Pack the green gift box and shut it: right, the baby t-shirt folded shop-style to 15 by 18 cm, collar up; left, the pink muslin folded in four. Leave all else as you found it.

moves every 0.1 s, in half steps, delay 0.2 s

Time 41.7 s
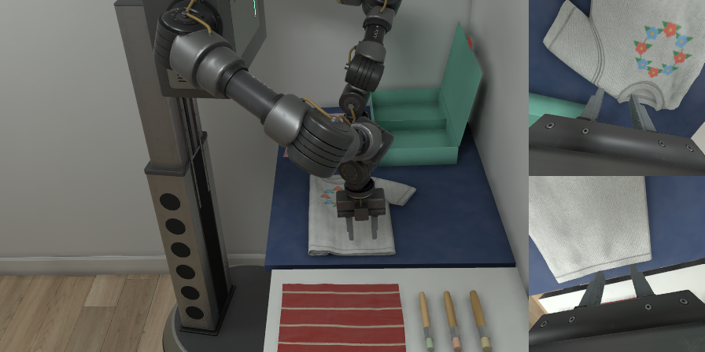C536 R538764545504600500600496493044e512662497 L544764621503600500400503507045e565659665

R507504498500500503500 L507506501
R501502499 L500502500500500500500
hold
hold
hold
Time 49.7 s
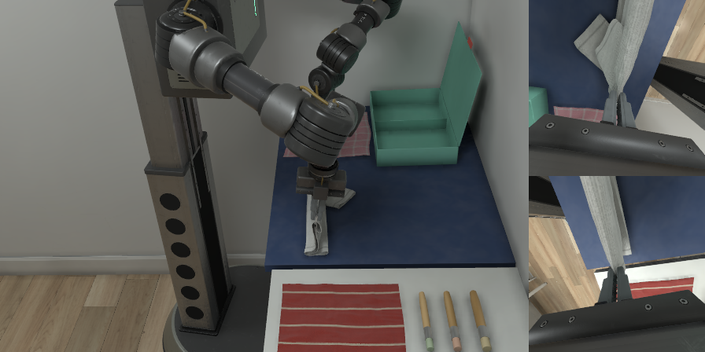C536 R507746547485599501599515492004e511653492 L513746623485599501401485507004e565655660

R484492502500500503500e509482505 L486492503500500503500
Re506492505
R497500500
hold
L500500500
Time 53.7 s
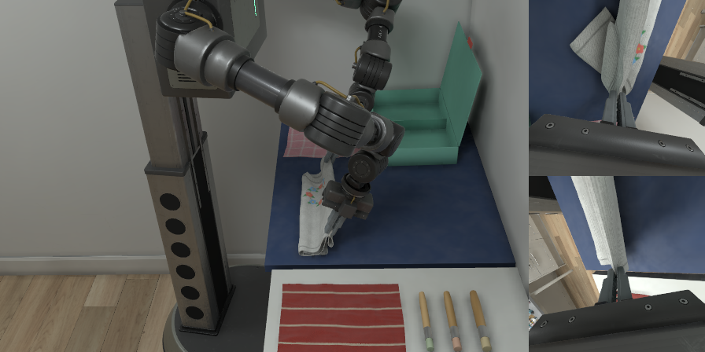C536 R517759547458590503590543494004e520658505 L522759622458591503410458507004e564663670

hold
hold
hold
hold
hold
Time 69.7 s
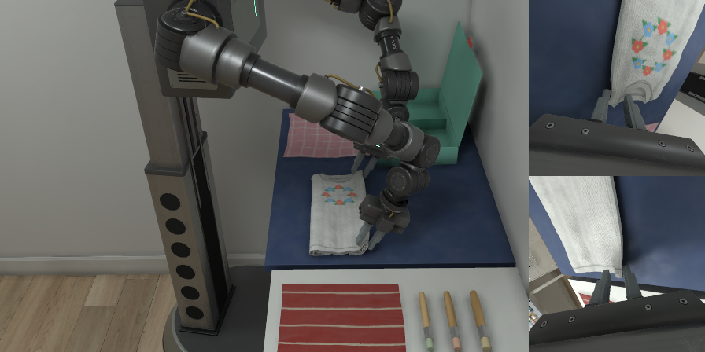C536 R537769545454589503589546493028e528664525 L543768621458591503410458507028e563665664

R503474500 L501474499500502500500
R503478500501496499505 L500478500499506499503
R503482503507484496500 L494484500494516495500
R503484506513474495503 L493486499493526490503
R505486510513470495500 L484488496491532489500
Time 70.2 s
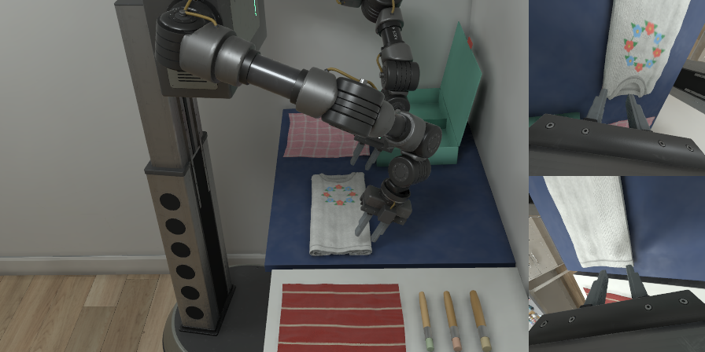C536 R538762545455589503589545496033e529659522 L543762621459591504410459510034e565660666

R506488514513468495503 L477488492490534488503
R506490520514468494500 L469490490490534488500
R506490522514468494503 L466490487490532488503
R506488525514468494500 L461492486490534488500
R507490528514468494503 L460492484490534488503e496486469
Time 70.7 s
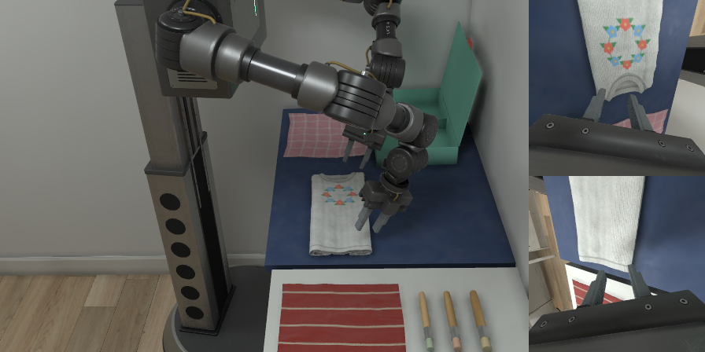C536 R539759549459591502588539525042e530655521 L538759619470595506413470539043e565656664

R505492530514468494500 L458492483490532488500
R505494530514468494503 L458494480490532488503
R507494531514468494500 L460496479490534488500
R504496531513470495500 L464496480491534489500
R504498531513470495500 L467498480491534489500
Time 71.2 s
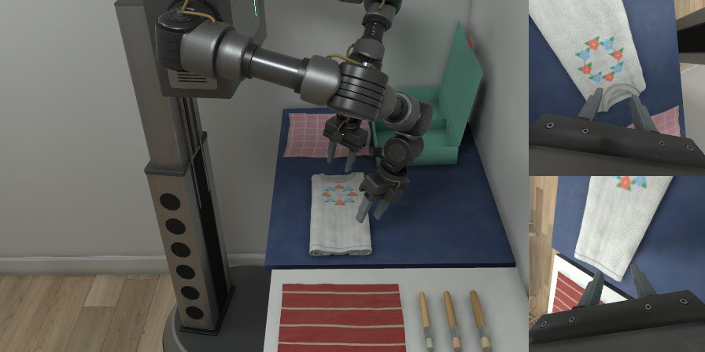C536 R541757556464593502579530554048e532651523 L527757615482598504426484565049e564653657

R502500530511470494500 L471500478494532489500
R502502530511470494500 L474502478495532490500
R501504531510470495503e509492525 L477502475498532493503e479508458
R502506532510470495500e511494529 L477506472498532493500e478522465
R504506534508468497500e506506525 L478508468498532493500e475530468
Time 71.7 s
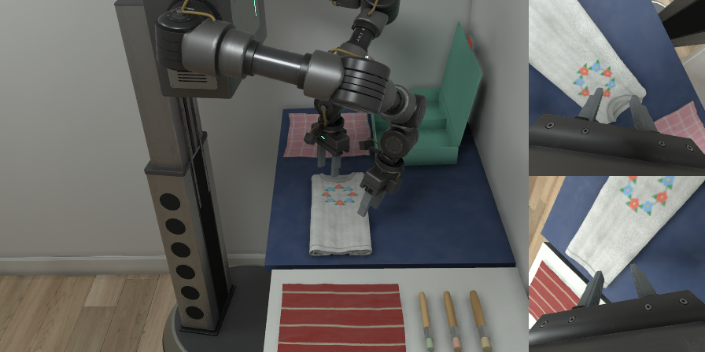C536 R542757563467594502562520576048e533650527 L520757609492600501448495585049e560654646

R503508535510468498500e502518521 L478508468498532493500e472534468
R501510537511470497500 L479508464500532492500e471532467
R500512535510472495500 L478512462500530492500e468526461
R500514538510470495500 L479514458498530493500e466524463
R500516538508470497500 L480516460498532493500e466526466
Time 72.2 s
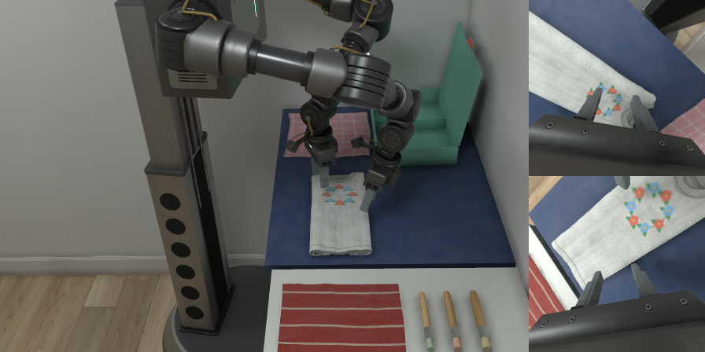C536 R542759572470595502539511592051e535652534 L514759601499600502474498596052e554660638

R500516541508470497500 L480516460498532493500e465522464
R500516538508472497500 L485516461498528493500e466512463
R500514533508476497500e499516521 L489514465498524493500e471514473
R499512521506484497500 L491510475500518494500e480514484
R500508514504490498500 L494506483500512497500
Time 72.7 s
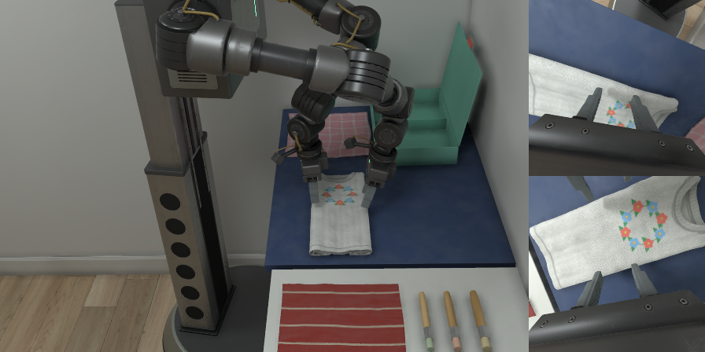C536 R542763582472596502514502599051e537654543 L510763590505600501500499600052e545666628

hold
R499502504
R499500501 L500500500
hold
hold
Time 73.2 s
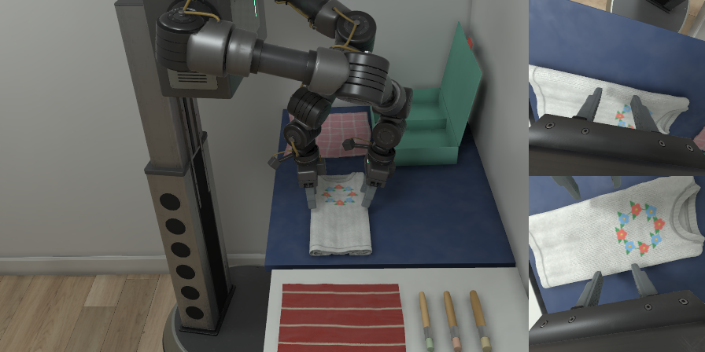C536 R542765585473596502508500600051e536656545 L509765587507600500507500600052e542668625

R499506499 L501506501
R499514499499500499500 L504514501e499520513
R497522500500500497500 L507524501e498534520
R497526503500500497500 L507528501e495532517
R497524500 L508526500e496526516
R499516499 L507518498e496520513
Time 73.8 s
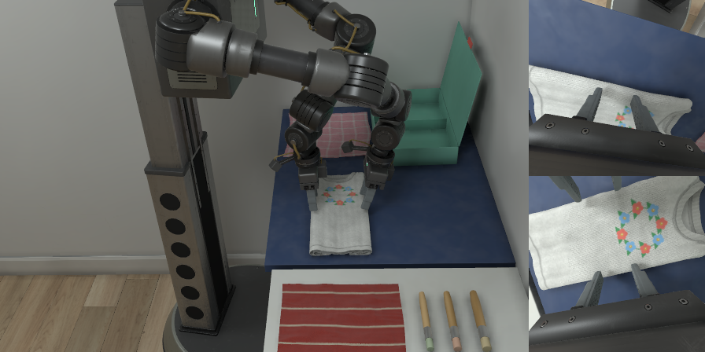C536 R542767585473596502508500600051e536658546 L509767587507600500508500600052e541671627

R499510499 L503512500
L500504500499500499500
hold
hold
L501500501
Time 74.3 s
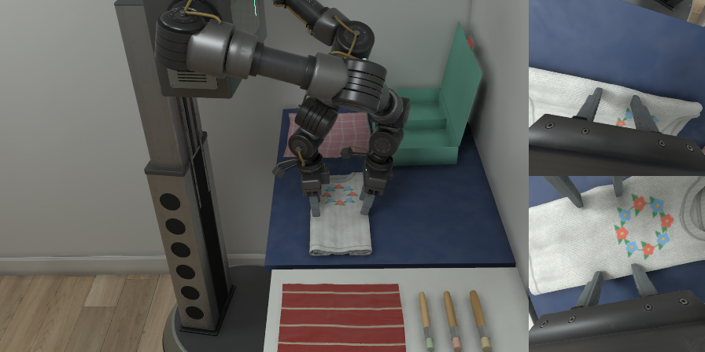C536 R542771585474597502508500600051e535661547 L511772587507600500507500600052e540676630

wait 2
R497502500 L500502500
R497504500 L500504500
R497506500 L500506500
R500506500 L500506500
R499506501 L500506500
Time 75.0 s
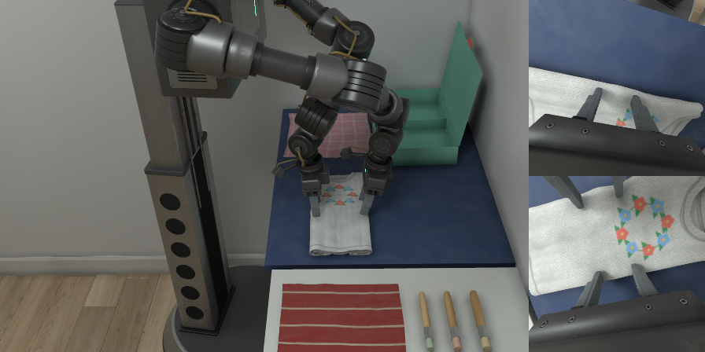C536 R541771585474597502508500600051e535661547 L511772587507600499507500600052e540676630

R499506501 L500506500
R497506500 L500506500
R497506500 L500506500
R497506500 L500506500
R497506500499500499496 L500506500500500500495
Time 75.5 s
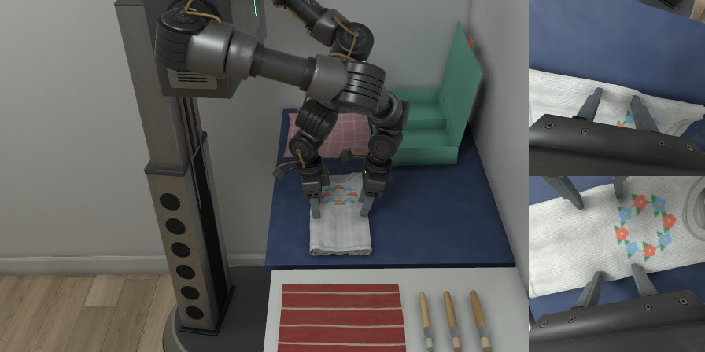C536 R541773585474597502508500600051e535662547 L511774587507600499507500600052e540677630

L500506500
R500504500
R500504500 L500504500
hold
R500502500 L500506500
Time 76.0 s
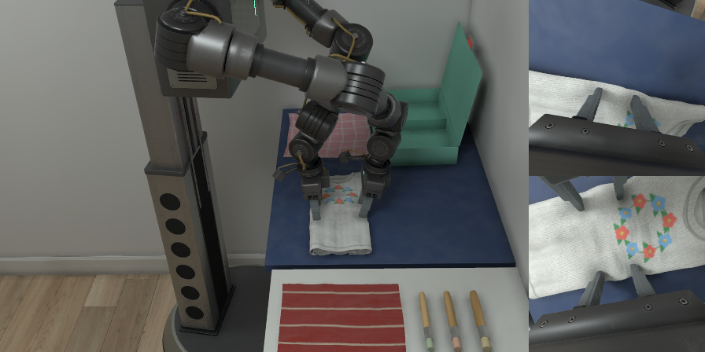C536 R541774585475597501508501600047e534663547 L511775587507600500507500600052e539677630

R500504500
L500504500
R499504501500500500496 L500504500499500501496
R499506501 L500504503
R499504504501500501490 L502504504500500500496
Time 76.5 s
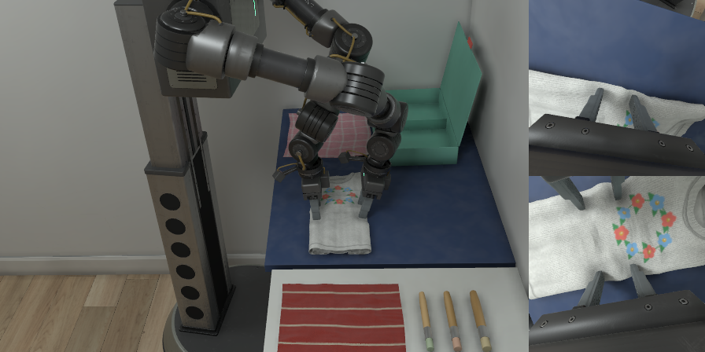C536 R541774585475597501508501600047e534663548 L511775587507600499507500600043e539678630

R499504504 L502506507
R499506504500500500497 L502506507500500500495
R500506506 L502504507
R500504506500500500497 L503504506500500500497
R500504506 L502506507
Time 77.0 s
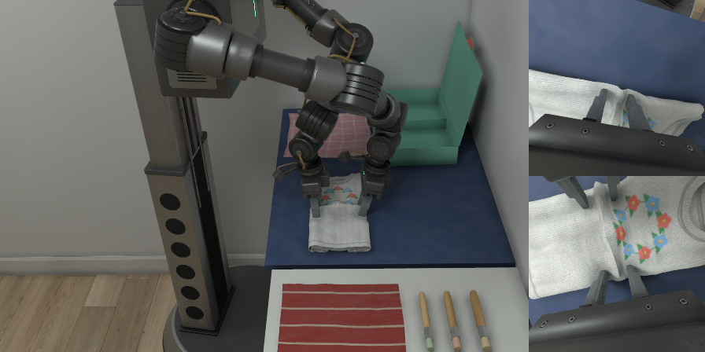C536 R541774586475597502508500600034e534663548 L511775588507600499508500600034e540678631

R500506506500500500495 L502506507500500500495
R500506506 L502504507
R500504506500500500497 L502506507500498500496
R500504506 L502506507
R500506506500500500495 L502504507500500500496
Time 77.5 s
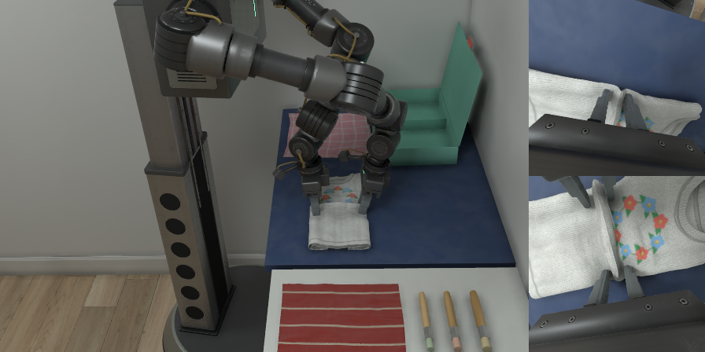C536 R541774587475597502508500600024e534664549 L511775589507600499507500600023e540678632

R500506506 L502506507
R500504506500500500496 L502506507500500500496
R500504506 L503504508
R500506506500500500496 L503506508501500501495
R500506506
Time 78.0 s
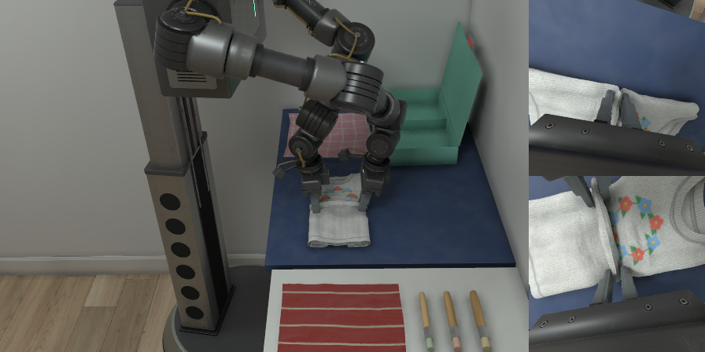C536 R541774588475597502508500600015e534664550 L511775591507600499507501600015e541678633

R500504506500500500497 L502506507500500500497
R500504506 L503506508
R500506506500500500497 L503506508500500500497
R500506506 L502506507
R500506506 L502506507
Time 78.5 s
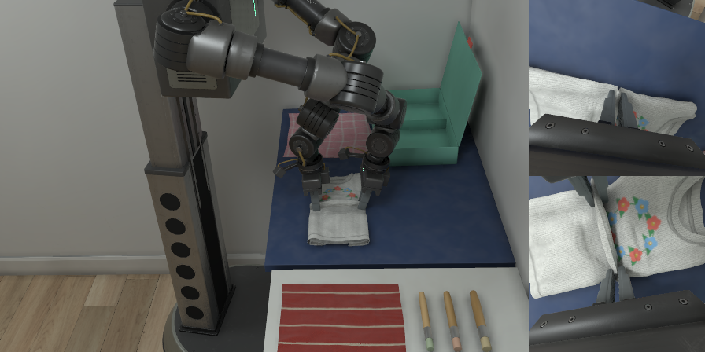C536 R541774589475597502508500600005e534664551 L511775592507600499507501600007e542678634

R500504506 L502506507
hold
R500506503500500500490
hold
hold
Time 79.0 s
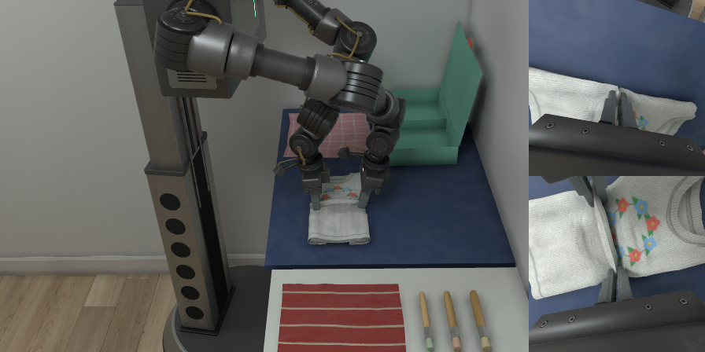C536 R541774590475597502508500600004e534664552 L511775592507600499507501600007e542678634

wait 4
R501502501501498501500 L502502504503502500500
R501498501e498504496 L500498506
R502492504e498506496 L500492506
R502482507e500500494 L499482507
R500474511 L499474510
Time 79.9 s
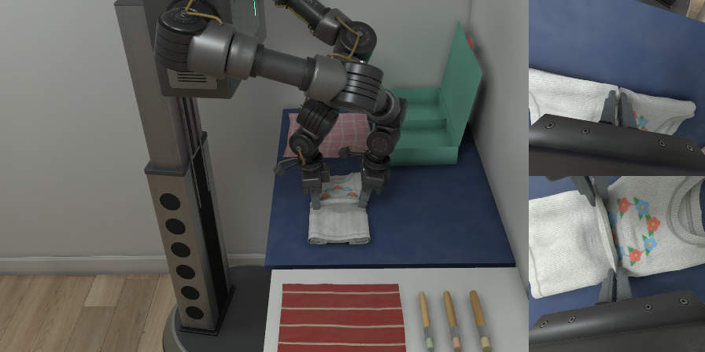C536 R541774591474597502507500600004e534665551 L511774593507600500508500600007e542678634

R500472514 L500472514
R501470517 L502470518
R501468523 L502470524
R502468527499502501500 L501468528500502500500
R502468530499504501500 L502468532500504500500e523468508
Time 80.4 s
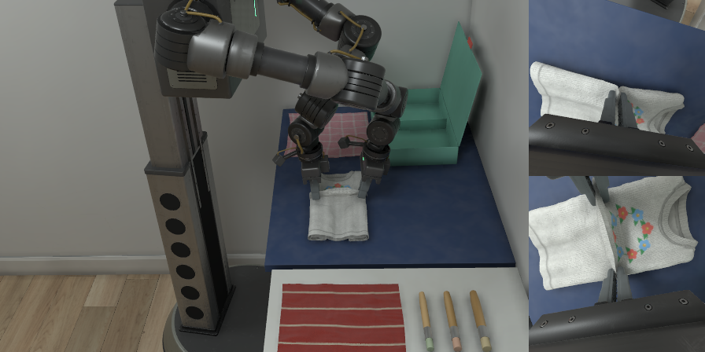C536 R541767594474597502507500600004e535662551 L511768597507600500508500600007e545675635

R504468531500504500500 L503468535500504500500e526456502
R502466530500504500500 L503468535501504501500e523460505
R501466525500504500500 L501466531501504501500e520466508
R502464524500504500500 L504464528500504500500e517460502
R502466518500506500500 L502464524500506500500e515452495
